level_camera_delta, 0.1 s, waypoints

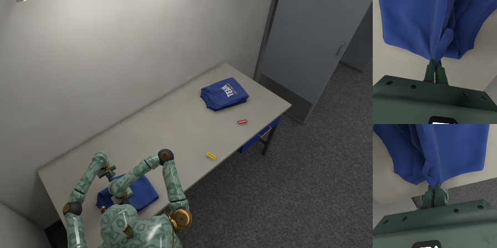R -383 1391 546, 1 100 0, 79 -1 61, 5. L -518 1393 719, 0 100 0, -79 0 -61, 5. Base. Camera 2342, -2 77 63, 100 3 0

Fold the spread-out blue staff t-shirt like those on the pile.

R507500507500501500495 L508500507499499500495 B498510501
